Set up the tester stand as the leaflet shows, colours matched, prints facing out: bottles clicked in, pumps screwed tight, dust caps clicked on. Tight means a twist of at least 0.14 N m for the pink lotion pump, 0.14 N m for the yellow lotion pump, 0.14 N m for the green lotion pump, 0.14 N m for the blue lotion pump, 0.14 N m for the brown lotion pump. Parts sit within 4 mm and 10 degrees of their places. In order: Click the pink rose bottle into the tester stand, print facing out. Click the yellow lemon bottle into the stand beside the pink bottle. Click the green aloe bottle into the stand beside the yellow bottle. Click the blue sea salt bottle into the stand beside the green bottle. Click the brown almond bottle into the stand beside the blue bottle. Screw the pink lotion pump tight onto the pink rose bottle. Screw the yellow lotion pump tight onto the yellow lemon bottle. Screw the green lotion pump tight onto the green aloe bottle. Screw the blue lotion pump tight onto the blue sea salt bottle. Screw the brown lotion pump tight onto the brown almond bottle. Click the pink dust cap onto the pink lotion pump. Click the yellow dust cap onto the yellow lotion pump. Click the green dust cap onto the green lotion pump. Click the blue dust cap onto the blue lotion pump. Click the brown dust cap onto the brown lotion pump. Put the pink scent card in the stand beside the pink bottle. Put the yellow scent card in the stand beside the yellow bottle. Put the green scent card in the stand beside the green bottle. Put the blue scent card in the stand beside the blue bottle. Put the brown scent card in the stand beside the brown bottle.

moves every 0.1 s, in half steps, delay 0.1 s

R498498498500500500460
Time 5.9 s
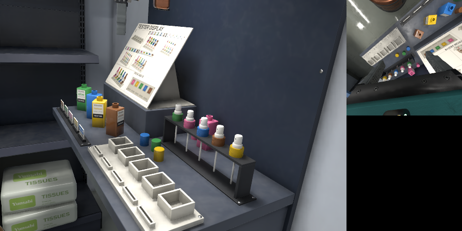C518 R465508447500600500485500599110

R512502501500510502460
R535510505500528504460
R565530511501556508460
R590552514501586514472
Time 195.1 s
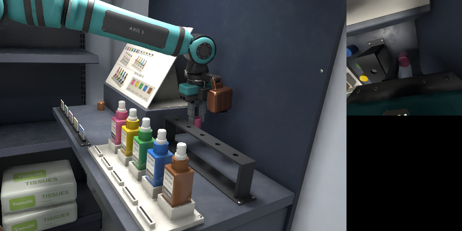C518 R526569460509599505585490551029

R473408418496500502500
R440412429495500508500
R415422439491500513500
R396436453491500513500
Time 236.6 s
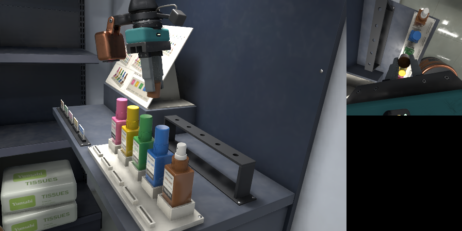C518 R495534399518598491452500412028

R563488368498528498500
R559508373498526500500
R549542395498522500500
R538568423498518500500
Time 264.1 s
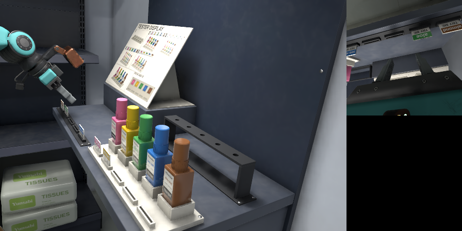C518 R414570493558574534449501586059

R461532558
R478522530
hold
hold
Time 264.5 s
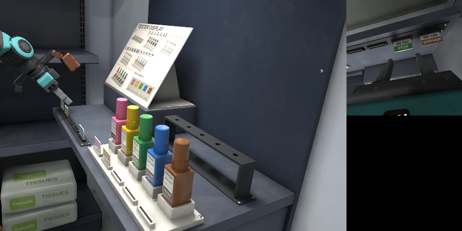C518 R407575502557574534448500586059

hold
R498498500
R498500500
R498518500
R498540500
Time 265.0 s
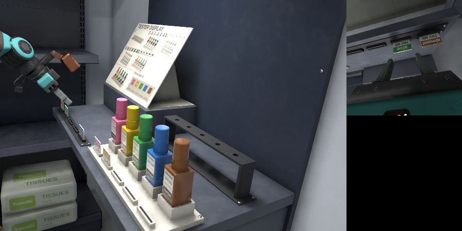C518 R407576503557574535448500585059

R498552500
R498548500
R498532498
hold
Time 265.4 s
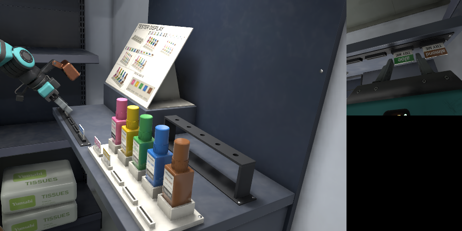C518 R407584503557574535448500585059

hold
hold
R498498500500500500460
R498498500500500500460
R498498500500500500460
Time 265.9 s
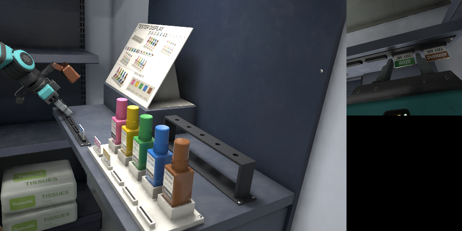C518 R407585503557574535448500585051

R498498500500500500490
R498498498500500500490
R498498498500500500490
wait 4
R500470498
R505440492
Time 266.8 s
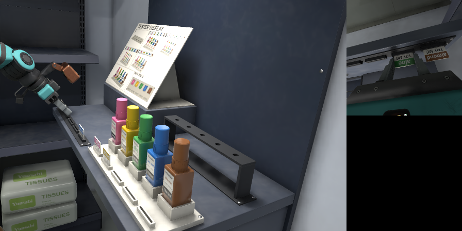C518 R407585503557575535448500585048

R521414464
R540412432
R558428407
R565454394
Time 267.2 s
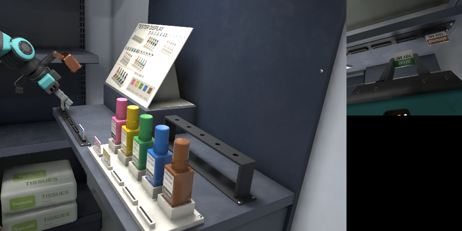C518 R411573497556575535448500585048

R569474390
R569484388
R569488390
R569490390
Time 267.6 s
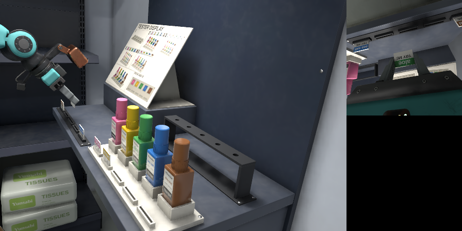C518 R423567478556575536448499585048

R569490390
R571490388
R573490385
R574492383498502498500
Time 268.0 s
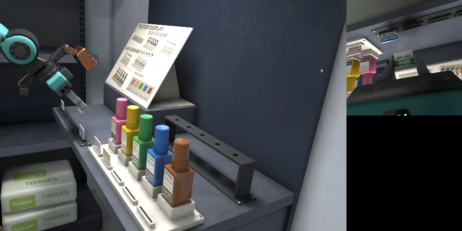C518 R435565459556574536448499585048

R574492381
R576492379
R580490375
R581492371
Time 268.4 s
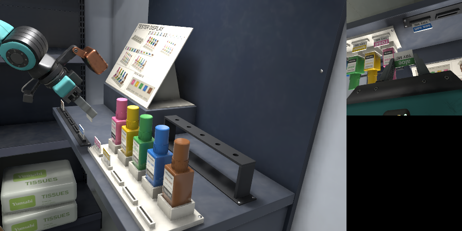C518 R450563435557574535448500585048

R583492369
R583500369
R581514369
R574538381
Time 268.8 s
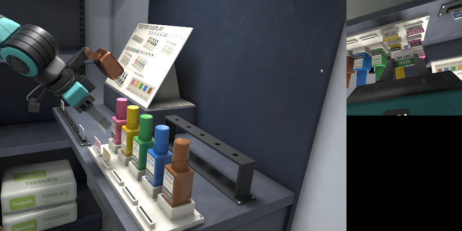C518 R465562412557574535448500585048

R558570407
R539584438
R519580466
R507556485
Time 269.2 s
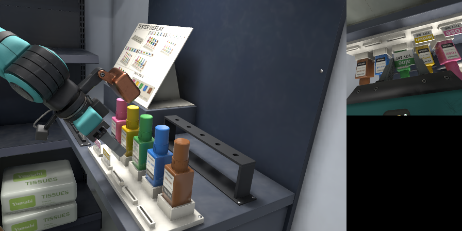C518 R475572397557574535448500585048

R500528496
hold
hold
hold
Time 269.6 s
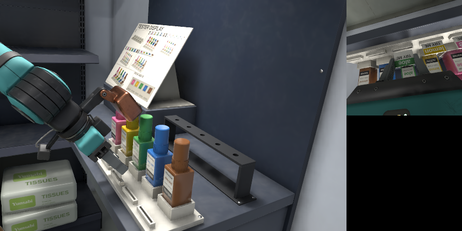C518 R476579395557574534448500586048

hold
R498500500
R498504500
R500508500
R500508500
R498508500
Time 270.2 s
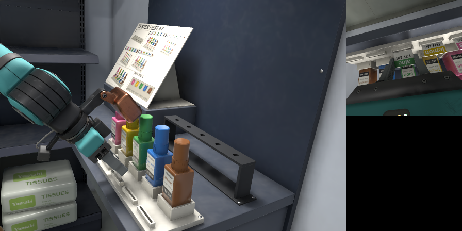C518 R476580396557574534448500586048

R498510500
R498510500
R498510500
hold
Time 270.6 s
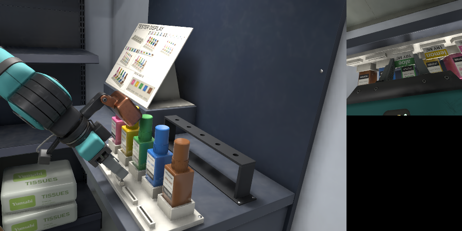C518 R476582395557574534448500586048

hold
hold
R498498502500500500511
hold
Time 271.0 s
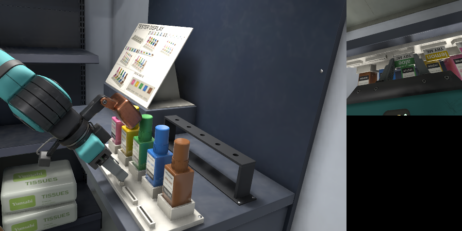C518 R476583395557574534448500586048

hold
R498498500
hold
hold
